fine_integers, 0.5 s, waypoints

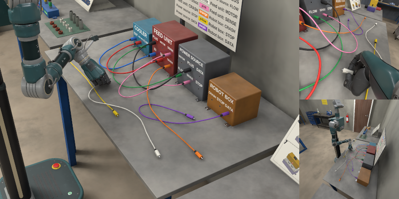R 380 -74 5, 42 6 -90, 13 -99 -1, 1, tips 17 34 106, 19 57 108, 7 44 65, -10 41 57, -21 40 52. Base. Camera -196 -1547 989, 39 72 -57, 88 -48 0
37966,-7388,459,-30247,-1933,-6751,115,1744,3409,10605,1911,5682,10752,656,4366,6455,-960,4075,5731,-2129,4018,5229,0,0,0

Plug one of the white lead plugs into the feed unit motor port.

46365,-7648,7485,-30233,-1929,-6774,0,1910,4509,10047,2067,4649,10184,656,4485,6230,-1039,4262,5582,-2112,4065,5154,-20,4,2
